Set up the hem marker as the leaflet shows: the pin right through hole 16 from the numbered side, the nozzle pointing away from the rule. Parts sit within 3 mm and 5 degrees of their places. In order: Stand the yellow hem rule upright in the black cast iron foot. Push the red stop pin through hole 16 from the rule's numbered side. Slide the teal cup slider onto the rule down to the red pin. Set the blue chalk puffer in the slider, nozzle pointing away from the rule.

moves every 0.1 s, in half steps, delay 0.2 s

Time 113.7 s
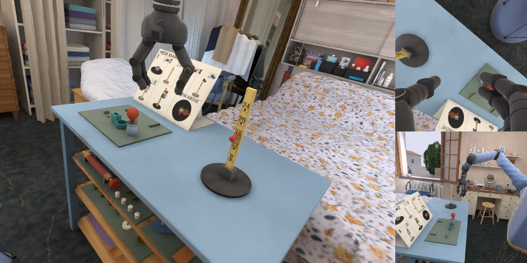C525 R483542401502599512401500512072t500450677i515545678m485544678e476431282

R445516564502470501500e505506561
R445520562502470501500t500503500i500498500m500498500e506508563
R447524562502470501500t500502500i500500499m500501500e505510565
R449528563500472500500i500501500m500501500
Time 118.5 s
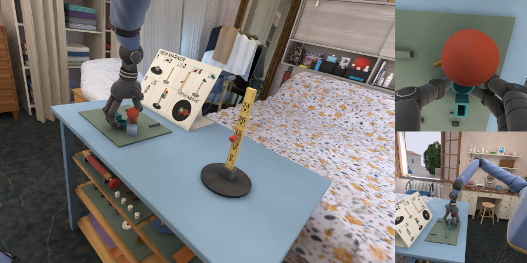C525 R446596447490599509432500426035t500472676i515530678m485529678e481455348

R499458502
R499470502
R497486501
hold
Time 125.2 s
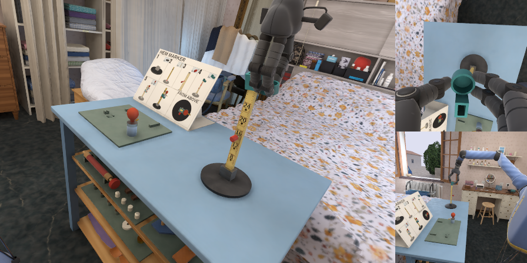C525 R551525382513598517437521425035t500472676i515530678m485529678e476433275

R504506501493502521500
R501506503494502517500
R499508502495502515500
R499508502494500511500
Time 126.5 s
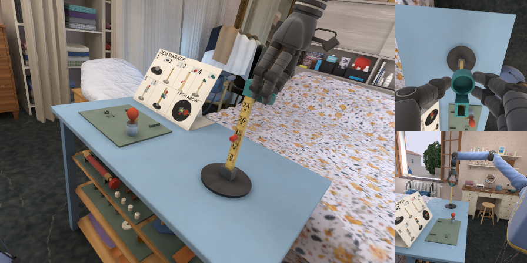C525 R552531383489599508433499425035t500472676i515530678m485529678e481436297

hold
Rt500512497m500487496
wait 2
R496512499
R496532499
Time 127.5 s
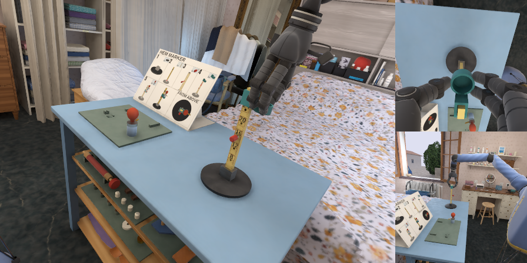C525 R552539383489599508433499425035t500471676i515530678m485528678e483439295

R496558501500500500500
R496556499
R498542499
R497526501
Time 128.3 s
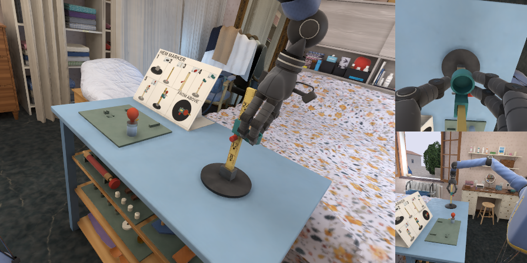C525 R551559383489599508434498425035t500471676i515530678m485528678e489450293

hold
Rt500510497i500493498m500491497
Rt500503499i500498499m500497499
Rt500499500i500501500m500501500
Rt500498500i500502500m500502500
Rt500497500i500503500m500503500
Rt500496500i500504500m500504500
Rt500491500i500509500m500509500
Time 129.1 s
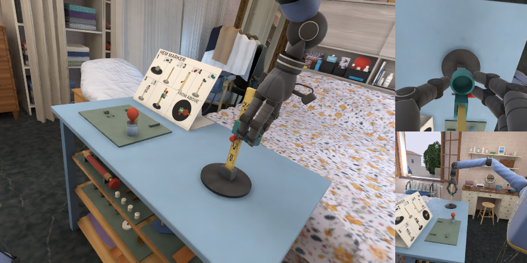C525 R551559383489599508434498425039t500469677i515532678m485530678e489450293

Ri500506500
hold
hold
R498494499t500497500i500503500m500503500
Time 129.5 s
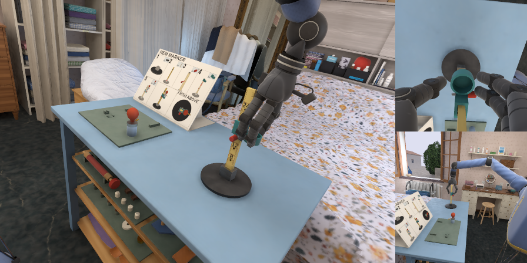C525 R551559383489599508434498425055t500460677i515539678m485538678e489450293

R506480494
R513460487500498500500
R522436480500490500500
R525414475501480498500
R518398479499470496500e468442538
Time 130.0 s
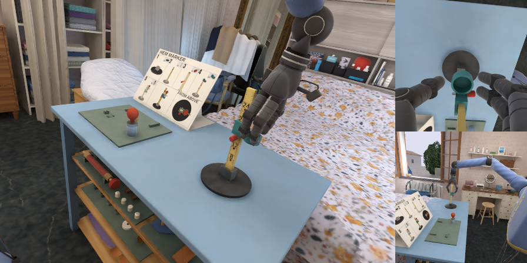C525 R553556381489599508434498425061t500457677i515541678m485541678e488449293

R505394487499466496500e462436544
R480396502499464497500
R459402514501462498500
R439418530501462498500
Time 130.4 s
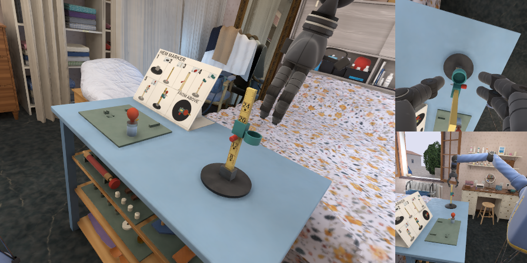C525 R558536376489599506450500413062t500457677i515542678m485541678e481436298

R424434537499462497500
R412454546499464497500
R406466553501464498500
R405478554501462498500
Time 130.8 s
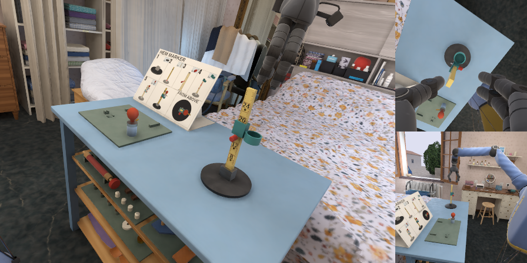C525 R546518381490599504477501403062t500457677i515542678m485541678e471423301

R405488556501462498500
R405496556503464499500
R405504556503462499500
R405508556503462499500e486486516
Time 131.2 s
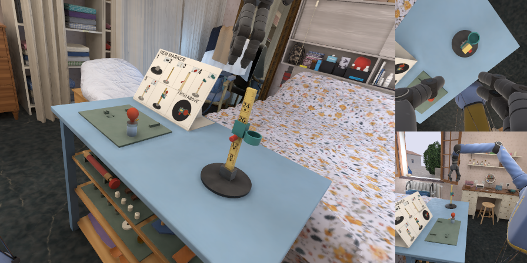C525 R526513393492600501505502400062t500457677i515542678m485541678e464415302

R407514557503464499500
R407522557503464499500
R407528555503464499500
R412534553503462499500
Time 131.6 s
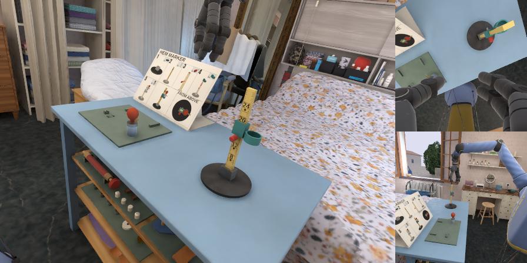C525 R506515405493600500533502406062t500457677i515542678m485541678e460412305

R415540551503462499500
R415546551501464498500
R417552552503464499500
R423560548503464499500
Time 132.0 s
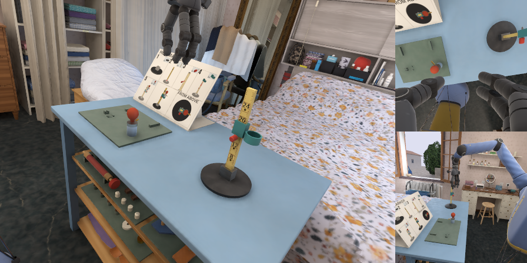C525 R487523416495600499558502419062t500457677i515542678m485541678e459411311

R428566543503462499500e505518546
R431576540503462499500e506520551
R439578536503464499500
R449588531503464497500
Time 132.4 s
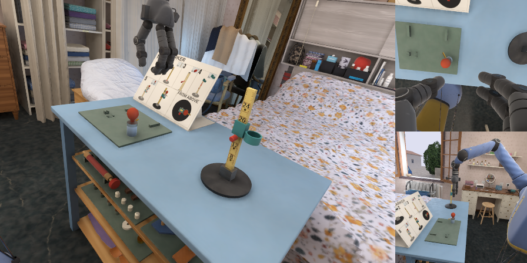C525 R471537427497600498579501438062t500457677i515542678m485541678e459414322

R460592524503464497500
R471592518503466499500
R479586512503470499500
R489566507503478499500
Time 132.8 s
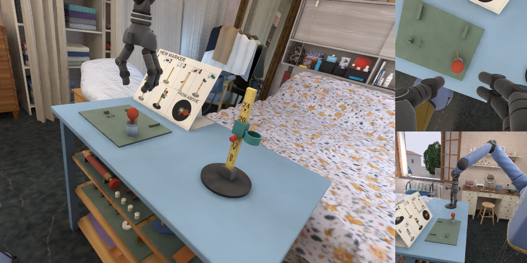C525 R460556433499600499593500463062t500457677i515542678m485541678e461420334

R495540502503488499500
R496518499501494498500
hold
R497498501
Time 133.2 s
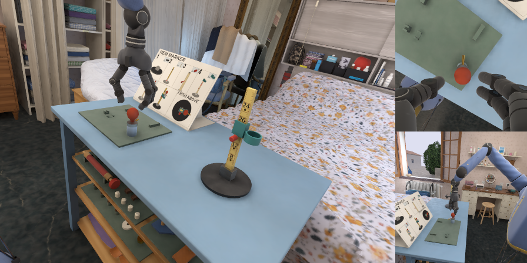C525 R457571435500600500598500479062t500457677i515542678m485541678e465426340

hold
hold
hold
hold
R499498502
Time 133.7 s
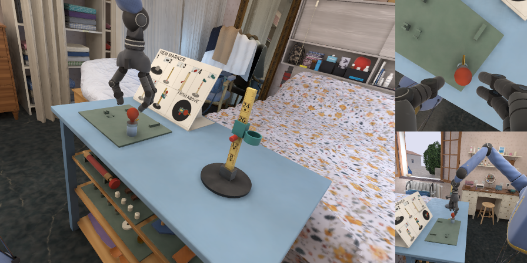C525 R457572435500600499598500480062t500457677i515542678m485541678e465427341

hold
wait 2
R498514499t500505500i500496500m500495500e506510506
R498532499500502500500e513520511
R498544499t500505500i500496500e518528515
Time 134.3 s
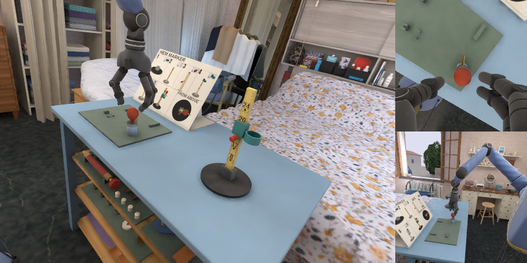C525 R457572435500600500598500480062t500457677i515542678m485541678e465427341

R500548500t500504500i500496500m500496500e518532515
R500548500t500501500i500499500m500499500e518532515
R498544499t500506499i500496500m500496500e518532515
R498534499t500502500i500499500m500499500e515526511
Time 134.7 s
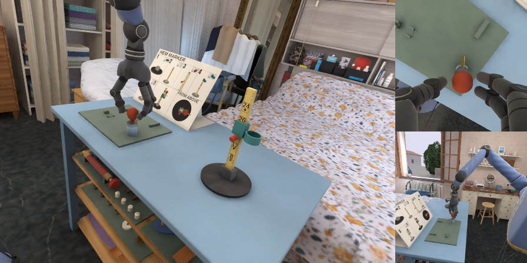C525 R458581435500600499598500479052t500463677i515537678m485536678e468432344

R498528499t500507498i500495499m500495499e511522510
R497520501t500498500i500499500m500500501e510518508
R497514501e506512506
Rm500502501
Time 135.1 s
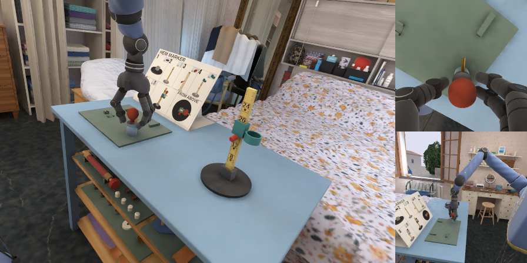C525 R458589435500600499598500479045t500467676i515535678m485534678e470437347

hold
hold
R497498501t500504500i500496500m500494499
hold
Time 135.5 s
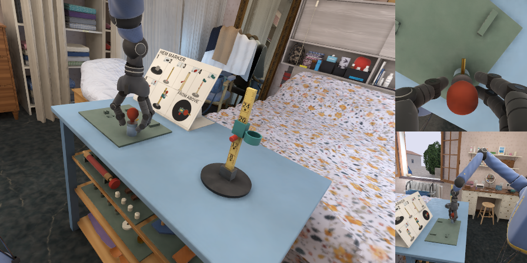C525 R458592435500600500598500479047t500464676i515534678m485534679e471438347

Ri500496500
Rt500504500i500496500m500495500
Rt500504500i500496500m500496500
Rt500504500i500496500m500496500
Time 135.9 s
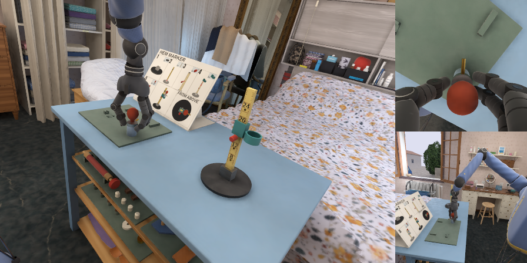C525 R458592435500600500598500479037t500469676i515529678m485528678e471438348

Rt500504500i500496500m500496500
Rt500499500i500496500m500496500
Ri500501500m500496500
Rt500503500i500499500m500499500
Rt500510498i500495499m500496499
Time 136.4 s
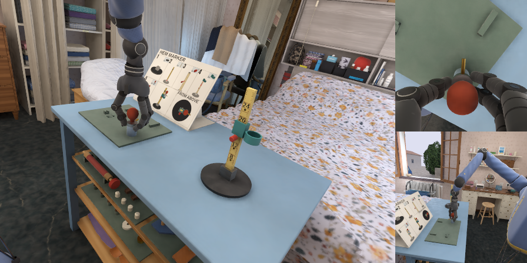C525 R458592435500600500598500479031t500471676i515526678m485523678e471438348

Rt500512497i500492498m500495498
R497494501t500508497i500494498
R497484501t500509497i500493498m500493498
R497472501
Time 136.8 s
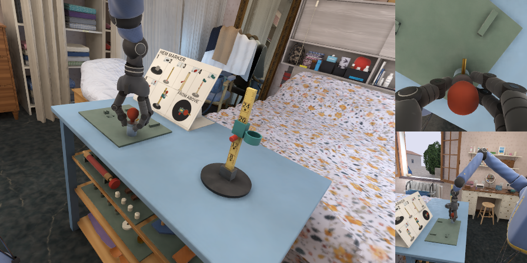C525 R458592435500600500598500479028t500474676i515526678m485523678e471438348

R497460501i500492498
R498456499
R498456499t500510497i500491498m500492498
R498470499t500512496i500490497m500491497
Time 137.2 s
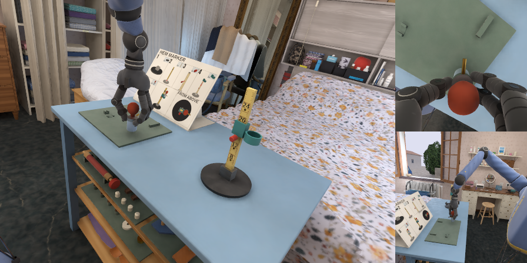C525 R458585435500600500598500479028t500474676i515526678m485523678e469435346

R499484502t500513496i500489497m500490497
Rt500514495
hold
Rm500490496
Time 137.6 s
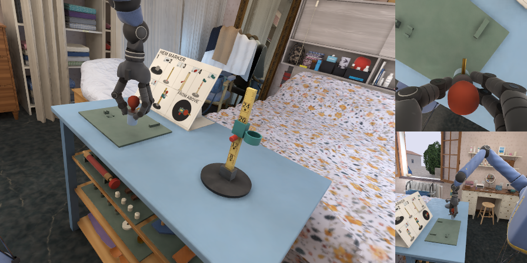C525 R458580435500600500598500479027t500474676i515525678m485522678e468431343

R497488501500504500500
R498470499500510500500
R499450497500518500500
R502434494500528500500e491474471
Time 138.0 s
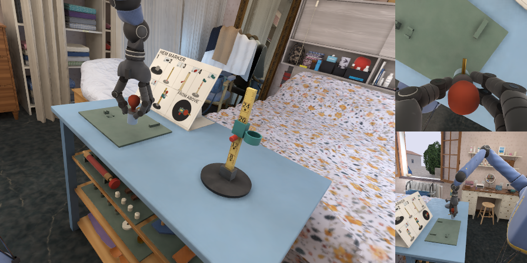C525 R458579435500600500597500477027t500474676i515525678m485522678e468431343

R506426489500534500500e489470465
R509424486500536500500e490472461
R513426481498536499500e492476461
R516430478497536501500e493478459
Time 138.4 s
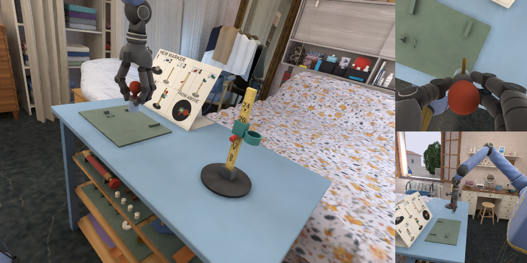C525 R459563432500600500588500453027t500474676i515525678m485522677e465423334

R519430475499536502500
R522432472498536499500
R526434467498538499500
R527438465498538499500
